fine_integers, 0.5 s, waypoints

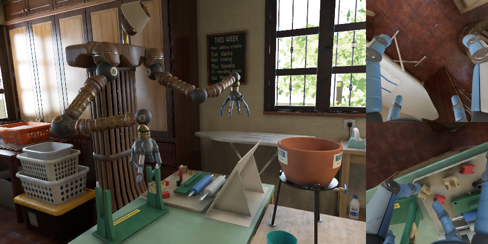R 490 -421 130, 0 -1 -100, 91 42 0, 44, tips 0 -32 178, 146 0 158, 0 31 178, -144 0 160. L 607 565 299, 0 0 -100, 4 -100 0, 195, tips 0 110 179, 110 0 179, 0 -110 179, -110 0 179. Base. Camera 1314 -1426 596, -50 85 -17, 86 51 -4
49028,-42070,12998,16870,26443,-82,4361,0,-3177,17848,14573,2,15782,-5,3144,17839,-14379,2,15962,60704,56478,29899,31399,666,17,19540,0,10974,17884,10979,2,17881,-1,-10982,17880,-10983,1,17879,0,0,0

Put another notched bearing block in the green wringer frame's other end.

52176,-34360,8533,21551,22837,-3,4341,0,-3186,17848,14586,2,15813,-5,3158,17836,-14669,2,15681,60681,56504,29893,31390,666,17,19540,0,10974,17884,10979,2,17881,-1,-10982,17879,-10983,1,17879,-5,6,-1
